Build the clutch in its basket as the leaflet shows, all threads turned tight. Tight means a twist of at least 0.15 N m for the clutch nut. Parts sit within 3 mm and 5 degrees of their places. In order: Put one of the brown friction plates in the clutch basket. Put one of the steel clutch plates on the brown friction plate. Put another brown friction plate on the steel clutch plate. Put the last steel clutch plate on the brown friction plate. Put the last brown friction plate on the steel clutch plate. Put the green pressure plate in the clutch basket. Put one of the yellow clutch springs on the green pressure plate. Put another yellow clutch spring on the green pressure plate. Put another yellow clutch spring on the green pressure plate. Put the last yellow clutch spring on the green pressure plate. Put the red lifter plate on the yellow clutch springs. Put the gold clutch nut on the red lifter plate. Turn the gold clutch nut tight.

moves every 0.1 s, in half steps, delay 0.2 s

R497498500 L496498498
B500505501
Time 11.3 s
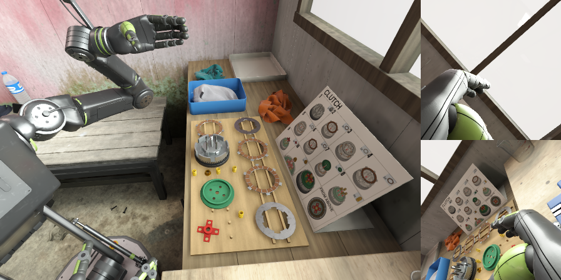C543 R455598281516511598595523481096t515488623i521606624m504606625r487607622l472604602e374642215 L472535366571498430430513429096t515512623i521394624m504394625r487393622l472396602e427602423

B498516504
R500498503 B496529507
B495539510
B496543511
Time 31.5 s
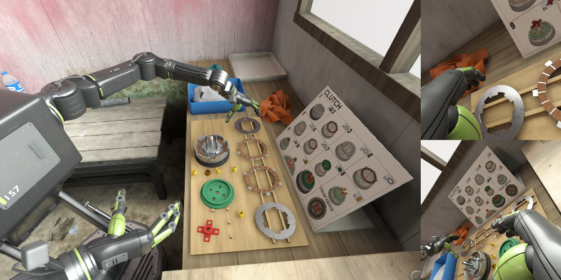C543 R462598309512512599596523485096t515488623i521606624m504606625r487607622l472604602e384642239 L532648438500600500404500471096t515526615i521380615m504380617r488379613l472384594e435589447

L511506514
L503500503
hold
hold
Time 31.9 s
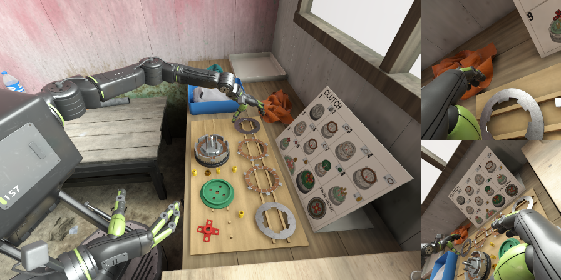C543 R462598308512511599596523485096t515488623i521606624m504606625r487607622l472604602e383642239 L537651444500600500406500467096t515526615i521380615m504380617r488379613l472384594e438590444

L497516497
L499536498
L499542498
L499536498499502498500
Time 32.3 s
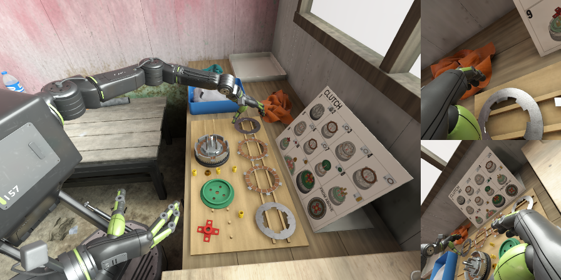C543 R462598308512511599596523485096t515488623i521606624m504606625r487607622l472604602e383642239 L537656443501600500405501467096t515526615i521380615m504380617r488379613l472384594e439592444

L499528498
L496518498
L496508498
hold
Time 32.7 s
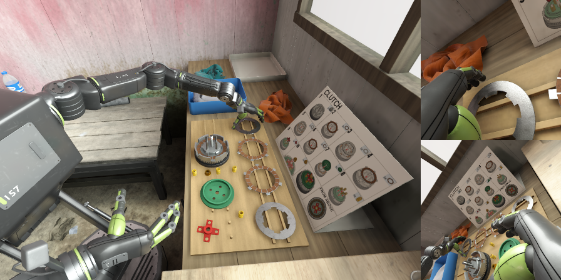C543 R462598309512511599596523485096t515488623i521606624m504606625r487607622l472604602e384642239 L537663443501600500405501468096t515526615i521380615m504380617r488379613l472384594e439594442

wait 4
L497494500
hold
hold
hold
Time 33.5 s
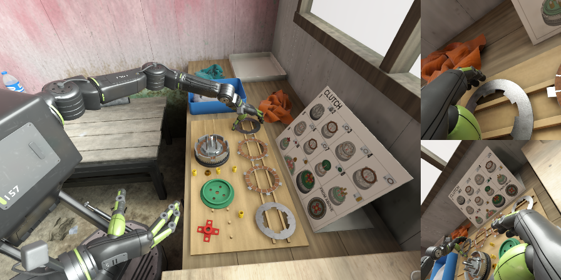C543 R462598308512511599596523485096t515488623i521606624m504606625r487607622l472604602e384642239 L537663443501600500405501468096t515526615i521380615m504380617r488379613l472384594e439594442

Lt500496503i500505503m500505503r500504503l500505504
Lt500495503
Li500504503m500505503r500504503l500505504
Li500503502m500505503r500505503
Lt500498501i500503503r500504503
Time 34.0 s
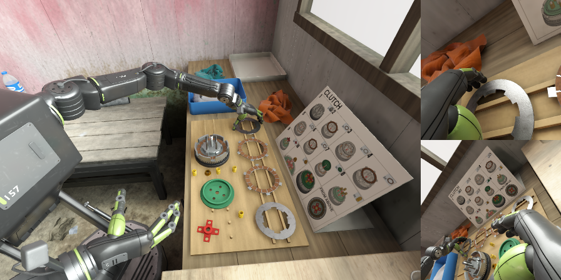C543 R462598308512511599596523485096t515488623i521606624m504606625r487607622l472604602e384642239 L537663443501600500405501468096t515522617i521385618m504384620r488383616l473391599e439594442

Lt500498501i500504502
Lt500497502
Lt500498501i500502500r500505503l499502502
Lt500494502i500503501m500501500
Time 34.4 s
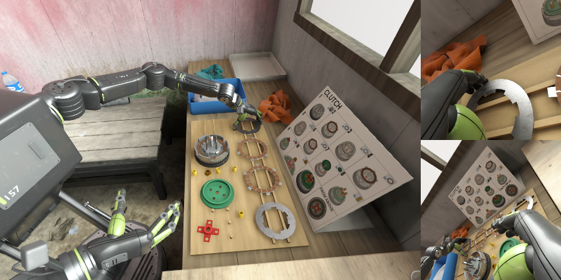C543 R462598308512511599596523485096t515488623i521606624m504606625r487607622l472604602e384642239 L537663443501600500405501468096t515521618i521388620m504388622r488387618l473392600e439594442

Lt500491503i500505502m500503501
hold
Lt500492502i500508503m500505501r500503501l500501501
L499500498m500506502
L499506498
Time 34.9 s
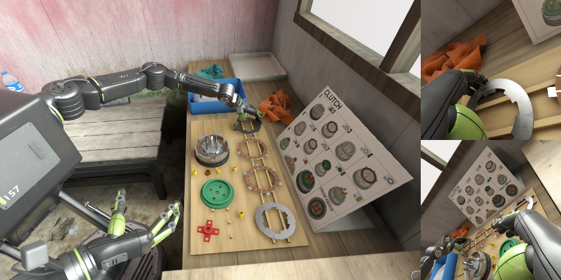C543 R462598308512511599596523485096t515488623i521606624m504606625r487607622l472604602e384642239 L537663443501600500405501468096t515517620i521387620m504387622r488391621l472394601e439594442

Lt498494502i500509504r500503501
L496506498
hold
Lt498496501i500507503m501504501
Lt498498499i500506502m501503500
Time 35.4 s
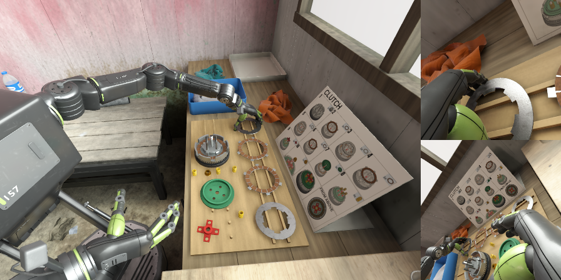C543 R462598308512511599596523485096t515488623i521606624m504606625r487607622l472604602e384642239 L537663443502600500405501468096t515518620i521386620m504388622r487392621l472395602e440595442

Lt499499500i500504502l498499499
L497504500t499498500m500502500r501502500
Lt499497501i500503501m500502501r501501500l498499499
Ll499498499
Ll499498499
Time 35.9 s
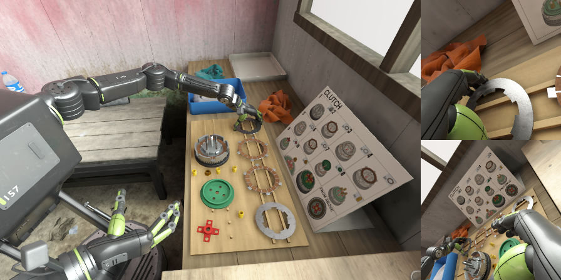C543 R462598308512511599596523485096t515488623i521606624m504606625r487607622l472604602e384642239 L537663443502600500405502468096t515519619i521386620m504388622r488393621l471397603e440595442

hold
Lm500501501l499498499
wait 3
L496498498
L496490498
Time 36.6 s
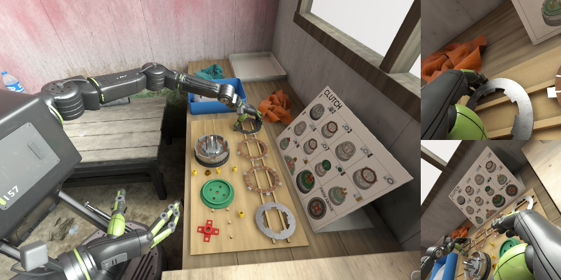C543 R462598308512511599596523485096t515488623i521606624m504606625r487607622l472604602e384642239 L537663443502600500405502468096t515519619i521386620m504388622r488392621l469394602e440595442

L497480500l500498499e500488503
L497474500e500482503
L496480498t499498500e501492502
hold
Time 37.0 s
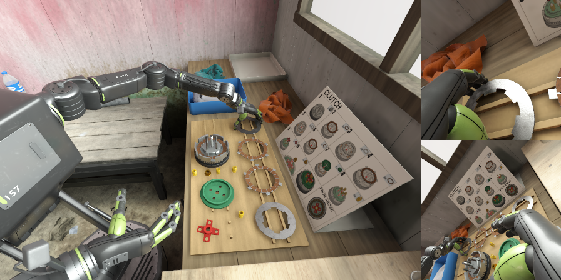C543 R462598309512512599596523485096t515488623i521606624m504606625r487607622l472604602e384642239 L537661444501600500405501468096t515518619i522387620m504387622r488392621l469393601e439593443

Ll499498499
L499494498
L499496498
L496504498
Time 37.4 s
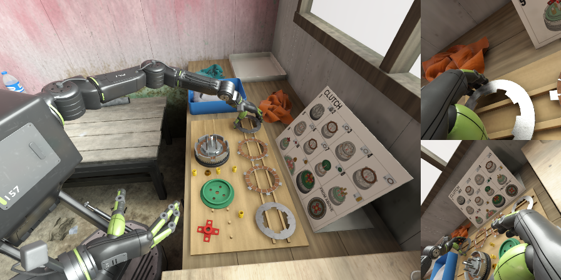C543 R462598308512512599596523485096t515488623i521606624m504606625r487607622l472604602e384642239 L537660443501600500405501468096t515519619i521387620m504387623r488392621l469392600e439592443

L496512498
hold
hold
hold
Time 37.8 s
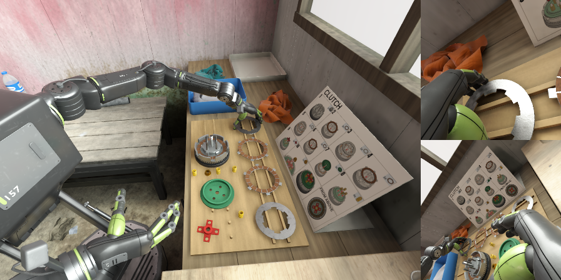C543 R462598308512511599596523485096t515488623i521606624m504606625r487607622l472604602e384642239 L537662443501600500405501468096t515519619i521387620m504387623r488392621l468391600e439593443

L497496500i500502501l500499499
Lt500499500i500501500m500501500r500501500
Lt500501499i500499499m500499499r500499499
Lt504504499i500497498m500496498r500496498l500497498
Lt504506497i500495496m500494496r500495497l500495497
Lt500506497i500494496m500492494r500488493l501492493
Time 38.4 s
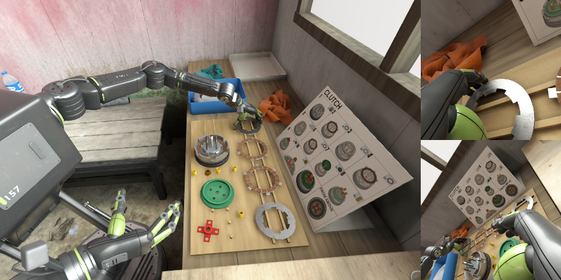C543 R462598308512511599596523485096t515488623i521606624m504606625r487607622l472604602e384642239 L537662443501600500405501468096t516520618i522386619m504386622r488391620l468390598e439593443

Lt496503498m500495496r500491494l502494495
Lt497501499m500498498r500493495l502496496
L499494498l502498498
L499480498t500501499
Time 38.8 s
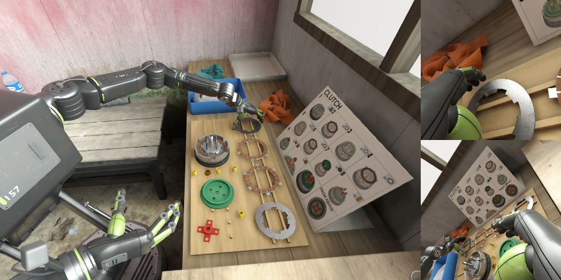C543 R462598308512511599596523485096t515488623i521606624m504606625r487607622l472604602e384642239 L537662444501600500405501468096t515525615i522380615m504379617r488380614l470383593e439593443

L497464497
L496458498
L496460498
L497474500
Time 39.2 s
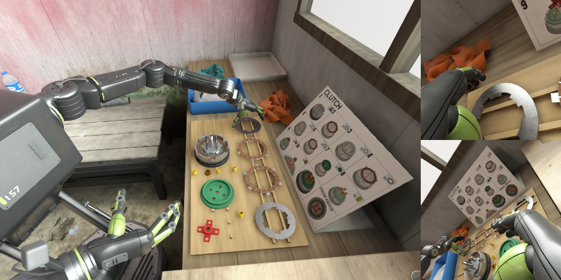C543 R462598308512511599596523485096t515488623i521606624m504606625r487607622l472604602e384642239 L537655443501600500405501468096t515526614i522380615m504379617r488379613l471382592e439591444

hold
hold
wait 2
L499512498
L500528500
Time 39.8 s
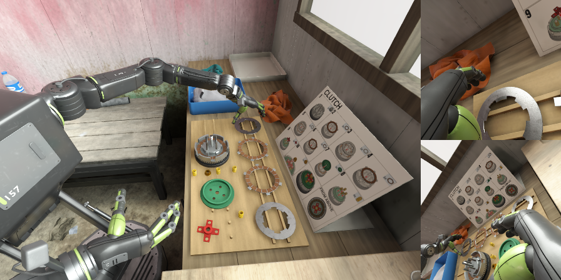C543 R462598308512511599596523485096t515488623i521606624m504606625r487607622l472604602e384642239 L537653443501600500405501468096t515526614i522380615m504379617r488379613l471382592e438591444

L500534500
L499530498500500500500
L497522497
L497514500
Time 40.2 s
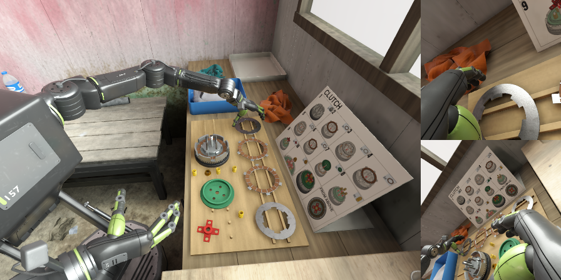C543 R462598308512511599596523485096t515488623i521606624m504606625r487607622l472604602e384642239 L538660443501600500405501468096t515526614i522380615m504379617r488379613l471382592e440593442

L497506500
hold
hold
hold
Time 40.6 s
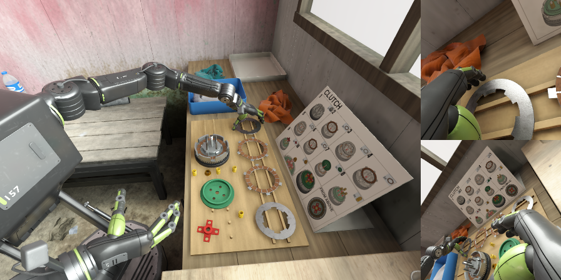C543 R462598308512511599596523485096t515488623i521606624m504606625r487607622l472604602e384642239 L538663443501600500405501468096t515526614i522380615m504379617r488379613l471382592e440594442

Lt500496503i499505504m500506504r500504503l501505504
hold
Lt500496503i500506504r500504503l500505504
Lt500497501i500506503m500505503r500505503l500504503
Lt500498501r500505503
Li500502501m500501500l500502502
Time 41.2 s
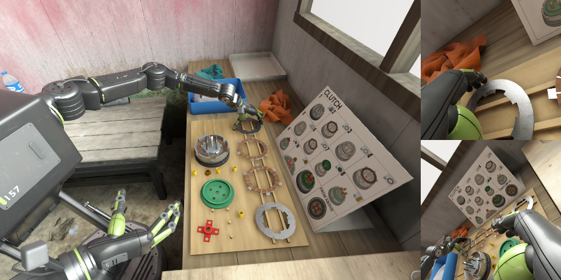C543 R462598308512511599596523485096t515488623i521606624m504606625r487607622l472604602e384642239 L538663443501600500405501468096t515523617i521385619m504385620r488383616l472388596e440594442

Lt500498500i500503501m500500499r500506504l500505504
Lt500494502i500505502m500501500
Lt500492502i500506502
Li500506502
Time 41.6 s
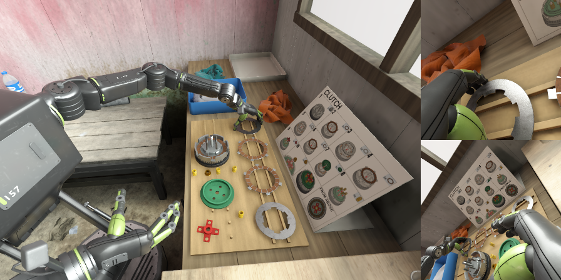C543 R462598308512511599596523485096t515488623i521606624m504606625r487607622l472604602e384642239 L538663443501600500405501468096t515521618i521388621m504387621r488390620l472392600e440594442

Lt500493502i500509503m500504501r500502501l500502501
Lt499494502m500505501r500503501
L497500500t499495502i499510504
L496506498r500503501
L496508498
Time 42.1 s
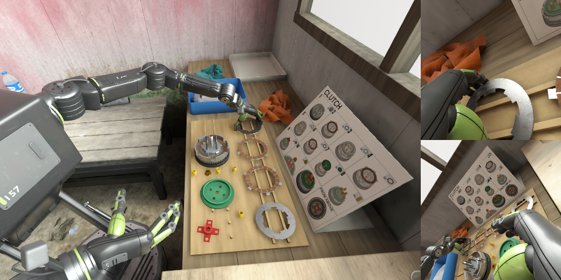C543 R462598308512511599596523485096t515488623i521606624m504606625r487607622l472604602e384642239 L538663443501600500405501468096t516518619i521387620m504388622r487392621l472396602e440594442

hold
hold
Ll499498499
Lt499495501i500506502l497496498
Ll497497498
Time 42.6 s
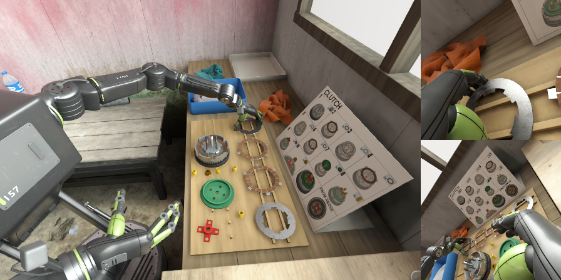C543 R462598308512511599596523485096t515488623i521606624m504606625r487607622l472604602e384642239 L538663443502600500405502468096t515519619i521387621m504388622r487393622l471394601e440595442

hold
Lm500503501r501502500l499499499
Ll499496497
Li500505502
Ll499496497
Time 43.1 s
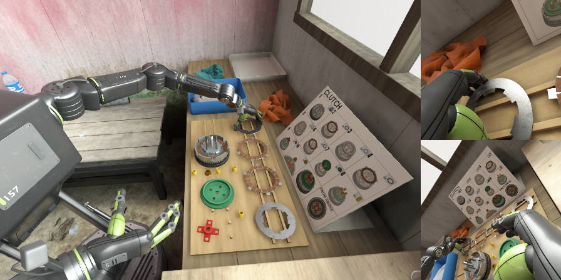C543 R462598308512511599596523485096t515488623i521606624m504606625r487607622l472604602e384642239 L538664443502600500405502468096t515518619i521387620m504388622r487393621l468391599e440595442

hold
hold
L496498498
L496490498
L497482500l499496497
